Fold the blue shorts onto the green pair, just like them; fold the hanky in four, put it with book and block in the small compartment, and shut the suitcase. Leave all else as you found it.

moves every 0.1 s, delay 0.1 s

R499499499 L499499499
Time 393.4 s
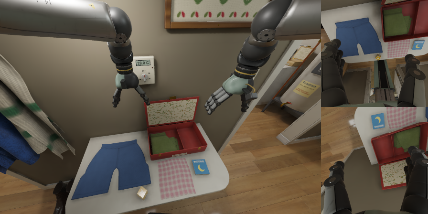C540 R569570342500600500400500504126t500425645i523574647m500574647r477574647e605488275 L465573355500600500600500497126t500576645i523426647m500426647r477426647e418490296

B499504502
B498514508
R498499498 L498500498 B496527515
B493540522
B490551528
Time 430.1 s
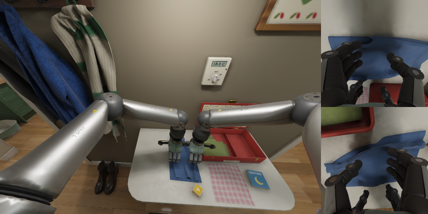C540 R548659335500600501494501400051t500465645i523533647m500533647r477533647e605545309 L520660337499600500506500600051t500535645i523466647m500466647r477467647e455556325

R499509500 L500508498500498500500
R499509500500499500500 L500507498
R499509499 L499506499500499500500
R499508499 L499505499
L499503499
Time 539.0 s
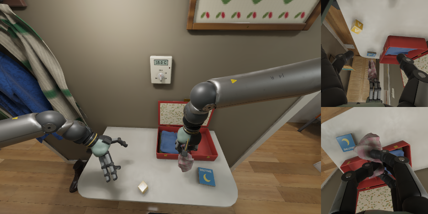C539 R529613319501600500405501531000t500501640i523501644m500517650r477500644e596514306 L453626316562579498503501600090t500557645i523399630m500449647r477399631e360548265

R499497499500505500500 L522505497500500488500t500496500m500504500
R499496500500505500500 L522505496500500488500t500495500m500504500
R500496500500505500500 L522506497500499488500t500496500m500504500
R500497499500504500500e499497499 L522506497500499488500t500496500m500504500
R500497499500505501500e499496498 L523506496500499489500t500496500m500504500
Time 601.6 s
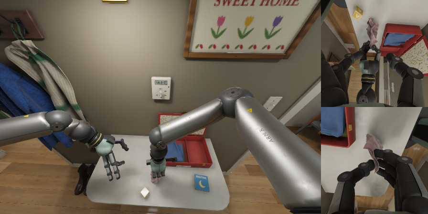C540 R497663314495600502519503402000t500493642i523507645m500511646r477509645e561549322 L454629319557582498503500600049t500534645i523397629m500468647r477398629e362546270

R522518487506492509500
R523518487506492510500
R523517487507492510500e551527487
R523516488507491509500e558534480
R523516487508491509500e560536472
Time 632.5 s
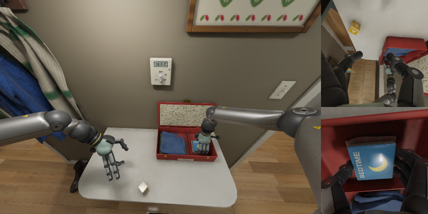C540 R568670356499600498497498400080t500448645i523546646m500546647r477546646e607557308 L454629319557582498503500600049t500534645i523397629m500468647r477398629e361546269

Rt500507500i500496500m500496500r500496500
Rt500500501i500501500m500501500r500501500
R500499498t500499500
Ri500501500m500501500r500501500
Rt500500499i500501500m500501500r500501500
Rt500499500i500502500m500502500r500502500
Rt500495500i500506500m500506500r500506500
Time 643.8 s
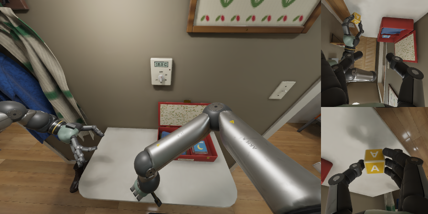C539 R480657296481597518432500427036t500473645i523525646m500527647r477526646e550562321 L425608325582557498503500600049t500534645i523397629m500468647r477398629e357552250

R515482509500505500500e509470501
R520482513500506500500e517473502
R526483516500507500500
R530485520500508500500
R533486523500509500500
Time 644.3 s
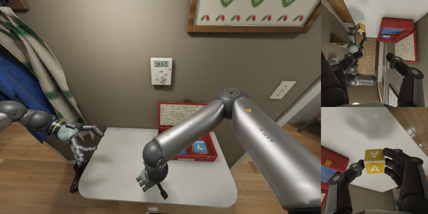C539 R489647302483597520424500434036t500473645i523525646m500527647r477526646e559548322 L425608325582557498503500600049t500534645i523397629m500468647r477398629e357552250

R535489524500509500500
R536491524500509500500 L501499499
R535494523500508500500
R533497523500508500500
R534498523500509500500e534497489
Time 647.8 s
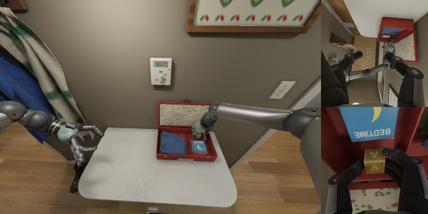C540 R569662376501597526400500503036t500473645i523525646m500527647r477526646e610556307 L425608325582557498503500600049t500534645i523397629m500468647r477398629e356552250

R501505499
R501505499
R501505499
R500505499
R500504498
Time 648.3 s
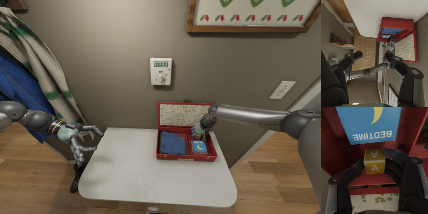C540 R569665376501597526400500503036t500473645i523525646m500527647r477526646e609557307 L425608325582557498503500600049t500534645i523397629m500468647r477398629e356552250

R501503498
R501503499
R501502500
R501502499
R501502499
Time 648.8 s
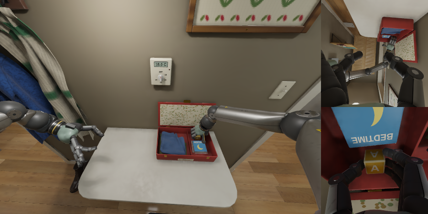C540 R569667376501597526400500503036t500473645i523525646m500527647r477526646e609559307 L425608325582557498503500600049t500534645i523397629m500468647r477398629e356552250

hold
R500501499
R500502499
hold
R501499499t500510498i500496499m500493498
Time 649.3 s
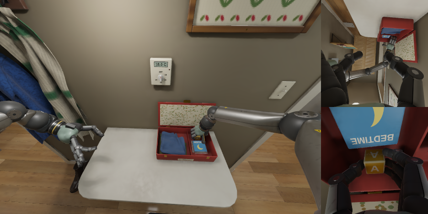C539 R569668376501597526400500503036t500473645i523524646m500526647r477526646e609559307 L425608325582557498503500600049t500534645i523397629m500468647r477398629e356552250

hold
hold
hold
R500499498
hold
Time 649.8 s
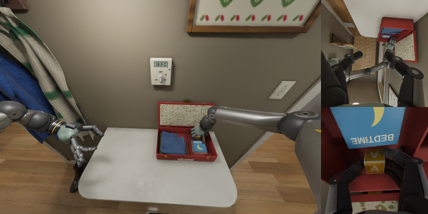C540 R569668376501597526400500503036t500473645i523524646m500526646r477526646e609559307 L425608325582557498503500600049t500534645i523397629m500468647r477398629e356552250

R501499499t500505499i500498500m500496499r500497500
Rt500501500i500499500m500499500r500499500
Rt500499500i500501500m500501500r500501500
hold
R501499499t500499500i500501500m500501500r500501500
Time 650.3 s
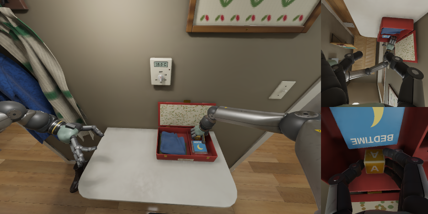C540 R569668376501597526400500503038t500472645i523525646m500528647r477527647e609559307 L425608325582557498503500600049t500534645i523397629m500468647r477398629e356552250

Ri500502500m500501500r500502500
Rt500495500i500505500m500504500r500505500
Rt500493500i500507500m500506500r500507500
Ri500506500r500505500
Ri500504500m500503500
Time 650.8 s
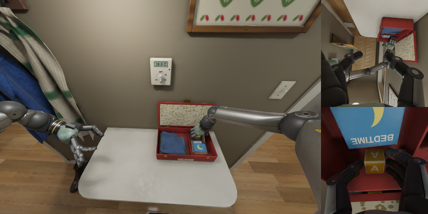C540 R569668376501597526400500503047t500467645i523531647m500532647r477532647e609559307 L425608325582557498503500600049t500534645i523397629m500468647r477398629e356552250

hold
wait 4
R501498499
R501493498
R500483497
R500476497
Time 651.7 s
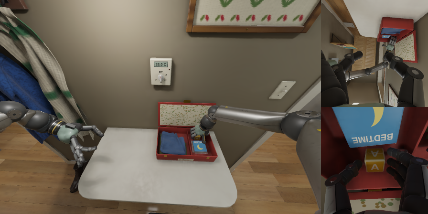C540 R569666376501597526400500503052t500465645i523533647m500534647r477533646e609559307 L425608325582557498503500600049t500534645i523397629m500468647r477398629e356552250

R500473496
R500474494500499500500
R500473493501497499500
R499474492502495498500t500501500i500499500m500499500r500499500
R498473491504494498500
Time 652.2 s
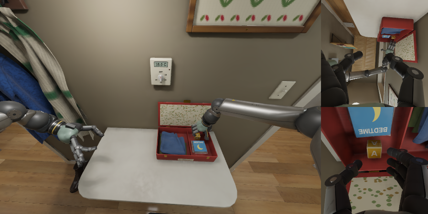C540 R568652373501596527400501500052t500465645i523533647m500534647r477533646e613552304 L425608325582557498503500600049t500534645i523397629m500468647r477398629e356552250

R499478491503494498500e506485494
R500489494e502493498
Re498499502
hold
hold
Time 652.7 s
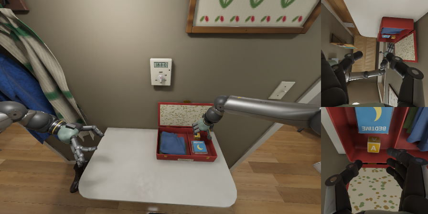C539 R568645371501595530400504494050t500465645i523533647m500533647r477533647e616547302 L425608325582557498503500600049t500534645i523397629m500468647r477398629e356552250

R499494497502497499500m500499500
R498488494503494498500t500502500i500499500m500498500r500499500
R497485493503492498500t500504499
R497485493503491497500t500502500
R497485493504491496500t500502500i500499500m500499500r500499500
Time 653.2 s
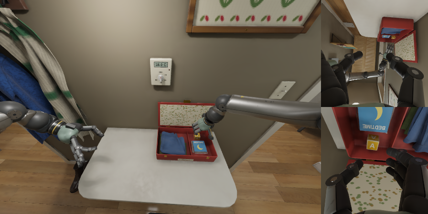C539 R567641369501594534401507485047t500467645i523532647m500532647r477532647e618545300 L425608325582557498503500600049t500534645i523397629m500468647r477398629e356552250

R496483493504491496500t500506499i500497499m500497499r500497499
R495482493504490496500t500501500i500497500m500498500r500497500
R494481494504489495500t500504499m500498500
R494481495504488494500t500500501i500500501r500500501
R494480496505488494500m500500501
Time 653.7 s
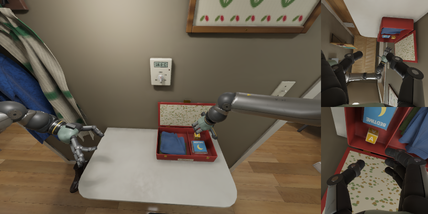C539 R564631367502591541407517467041t500471644i523529646m500529646r477529646e620541298 L425608325582557498503500600049t500534645i523397629m500468647r477398629e356552250

R493479497505488494500t500504500i500498500m500498500r500498500e499487498
R493479499505488494500t500501500i500498500m500499500r500498500e496486500
R492479500505487493500t500502500
R491479500505487492500t500505498i500497499m500496499r500497499
R490478500505487492500t500501500i500498500m500498500r500498500
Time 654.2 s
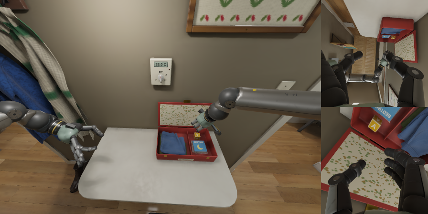C539 R559620366502586550420532449038t500473645i523528647m500528647r477528647e620534296 L425608325582557498503500600049t500534645i523397629m500468647r477398629e356552250

R491478501505487491500i500499500m500499500r500499500
R490479501505487491500t500504500i500498500m500498500r500498500
R490479502506488491500t500501500i500499500m500499500r500499500
R490481502505488491500
R489482503504488491500t500505499i500497500m500497500r500497500
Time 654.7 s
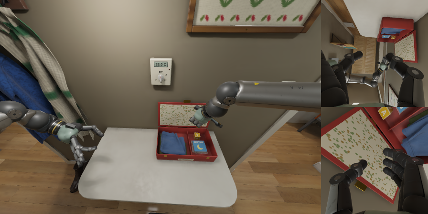C539 R554609368503581559441549436032t500476645i523526647m500525646r477526647e617528297 L425608325582557498503500600049t500534645i523397629m500468647r477398629e356552250

R490483503504488491500t500501500i500499500m500499500r500499500
R491484503504488491500t500501500i500496500m500496500r500496500
R491484505503489490500t500503500i500498500m500498500r500498500e489488504
R491486508503489490500t500500501i500499500m500499500r500499500e487488505
R490486512503490491500
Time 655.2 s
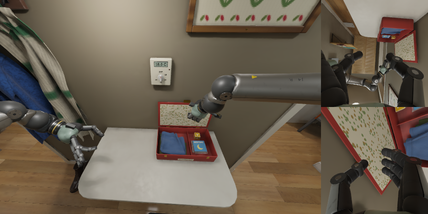C539 R548600371503576565466562429026t500478644i523523647m500522646r477523646e612522299 L425608325582557498503500600049t500534645i523397629m500468647r477398629e356552250

R491487514502490491500t500503499i500497499m500497499r500497499
R492489515502491492500t500501500i500499500m500499500r500499500
R494492516502492493500t500502499
R495495517502493494500t500505499i500498500m500498500r500498500
R497498516502494495500t500499500i500499500m500499500r500499500
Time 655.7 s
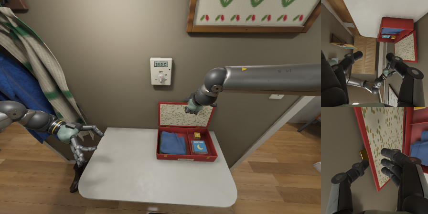C539 R543595379503573568488568428024t500479644i523522646m500521646r477522646e606518302 L425608325582557498503500600049t500534645i523397629m500468647r477398629e356552250

R498500517502495496500i500499500r500499500
R499501517502497496500t500497501
R500501511502498498500
hold
hold
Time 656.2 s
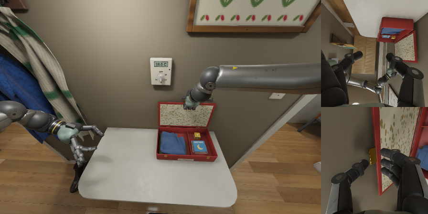C540 R542595387502571571498571429024t500479645i523520646m500520646r477520646e603520304 L425608325582557498503500600049t500534645i523397629m500468647r477398629e356552250

hold
hold
R501500499
R501502500
R501503501
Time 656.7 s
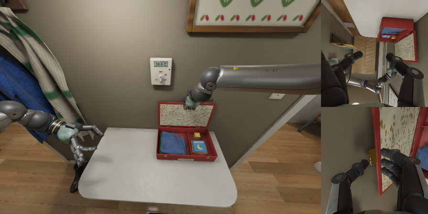C539 R542595387502571571497571429024t500478645i523520646m500520646r477520646e603520304 L425608325582557498503500600049t500534645i523397629m500468647r477398629e356552250

R501503501
R501504501
R501504500
R501503500
R502502499
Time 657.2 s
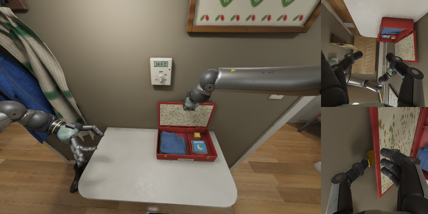C540 R542598388502571571497571429024t500478645i523520646m500520646r477520646e603521305 L425608325582557498503500600049t500534645i523397629m500468647r477398629e356552250

R502502499
R501502499
R501502499
R501502498
R501502498e497498501
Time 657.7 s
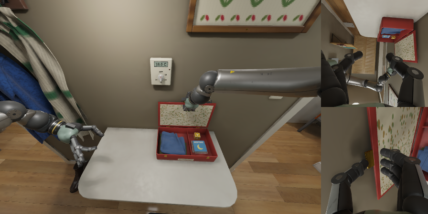C539 R542599389502571571497571429024t500478645i523520646m500520646r477520646e603522306 L425608325582557498503500600049t500534645i523397629m500468647r477398629e356552250

R501503499
R501499499
hold
Rt500502499
hold
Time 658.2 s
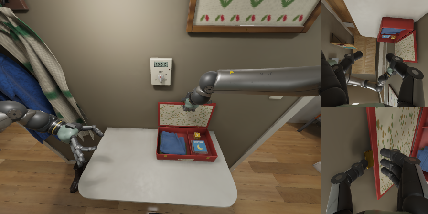C539 R542599389502571571497571430025t500477645i523520646m500520646r477520646e602521305 L425608325582557498503500600049t500534645i523397629m500468647r477398629e356552250

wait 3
R501501499t500502500
hold
R501502499
hold
R502501497499500500500t500502500
R502501494
R502501493498500500500
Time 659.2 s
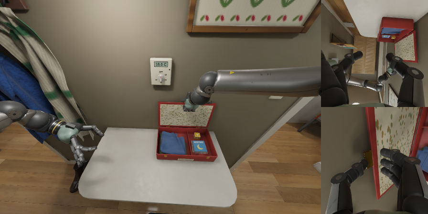C539 R542599388502571571497571429025t500477645i523520646m500520646r477520646e603522306 L425608325582557498503500600049t500534645i523397629m500468647r477398629e356552250

R501501492
R501501490
R501501488499500500500
R501501488498500500500t500504499
R501501489498500500500
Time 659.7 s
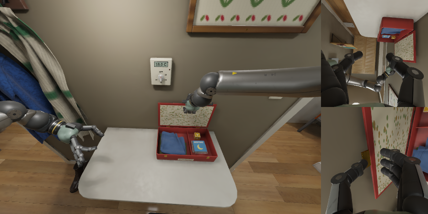C539 R542600384502572570498570428026t500476646i523520646m500520646r477520646e604521305 L425608325582557498503500600049t500534645i523397629m500468647r477398629e356552250

R501502489498500500500t500505499
R500502489498500500500
R500502488498500500500
R501502489498500500500t500506498
R501502490498500500500
